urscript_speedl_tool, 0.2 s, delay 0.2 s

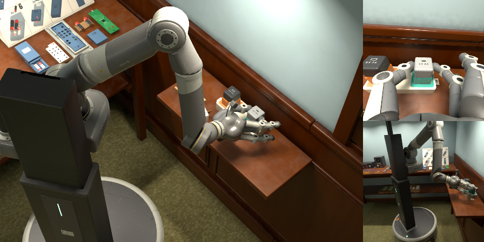R 265 1560 1208, 74 32 59, 63 -2 -78, 38, tips 0 -32 175, 30 94 176, 0 30 178, -30 95 176. Base. Camera 1652, 1 80 60, 100 -1 0

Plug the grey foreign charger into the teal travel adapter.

speedl(in_tool([-0.024, -0.006, 0.007, 0.00, 0.00, 0.00]), a=5)
rq_move(215)
set_thumb([0.000, 0.000, 0.000])
set_index([0.000, 0.000, 0.000])
set_middle([0.000, 0.000, 0.000])
set_ring([0.000, 0.000, 0.000])
set_base([0.000, 0.000, 0.00])
